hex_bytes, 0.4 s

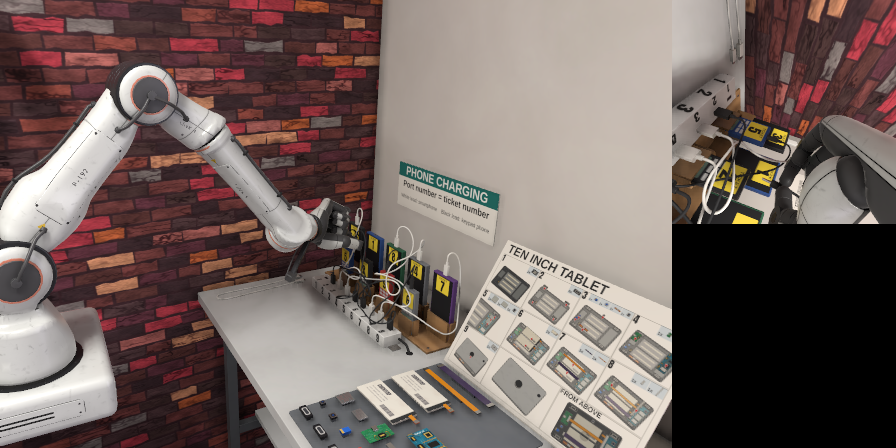R 72 487 1306, 86 35 36, -37 -5 93, 0, tips 25 56 154, 26 78 156, 9 64 89, -15 62 79, -31 60 72. Base. Camera 662, 1 32 95, 100 -3 0

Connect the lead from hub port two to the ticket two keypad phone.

8138319938497757B3FFF800800800800800800800800800800800800800800800800800800
